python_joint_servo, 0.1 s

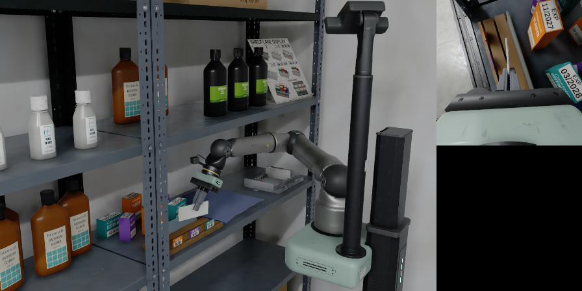R joints 47 84 97 122 99 -60 -1, 477 208 951, 13 52 -84, 97 -23 1, 3. Torso joints 521. Base. Camera -512 1464 1554, 56 -79 -23, -82 -58 0
arm.servo_j([0.816, 1.464, 1.695, 2.134, 1.732, -1.049, -0.018])
arm.gripper.move(0.003)
torso.move(0.521)
base.move(0.000, 0.000, 0.000)

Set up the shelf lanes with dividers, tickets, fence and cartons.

arm.servo_j([0.967, 1.467, 1.727, 2.197, 1.741, -1.055, 0.002])
arm.gripper.move(0.000)
